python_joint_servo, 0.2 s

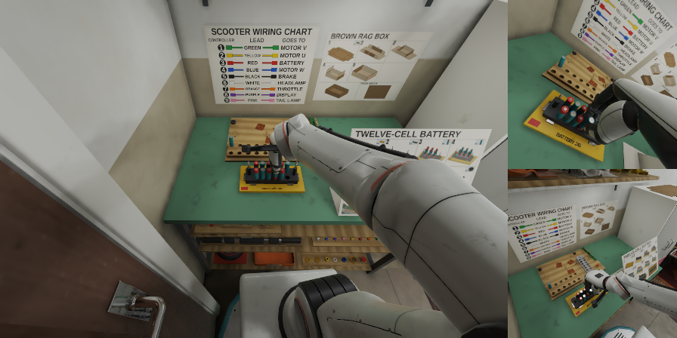R joints -8 -20 137 -28 31 22, 498 47 100, 3 -1 -100, 99 -11 3, 8, tips 21 52 176, 33 81 178, 9 82 178, -14 61 80, -31 59 73. Torso joints 371. Base. Camera 19 152 635, 66 -4 -75, -5 -100 0
arm.servo_j([-0.140, -0.356, 2.394, -0.496, 0.542, 0.378])
arm.gripper.move(0.008)
arm.move_thumb(0.021, 0.052, 0.176)
arm.move_index(0.033, 0.081, 0.178)
arm.move_middle(0.009, 0.082, 0.178)
arm.move_ring(-0.014, 0.061, 0.080)
arm.move_little(-0.031, 0.059, 0.073)
torso.move(0.371)
base.move(0.000, 0.000, 0.000)

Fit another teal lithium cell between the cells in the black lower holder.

arm.servo_j([-0.140, -0.344, 2.408, -0.507, 0.513, 0.406])
arm.gripper.move(0.000)
arm.move_thumb(0.021, 0.061, 0.173)
arm.move_index(0.032, 0.075, 0.176)
arm.move_middle(0.009, 0.077, 0.176)
arm.move_ring(-0.014, 0.062, 0.079)
arm.move_little(-0.030, 0.059, 0.073)
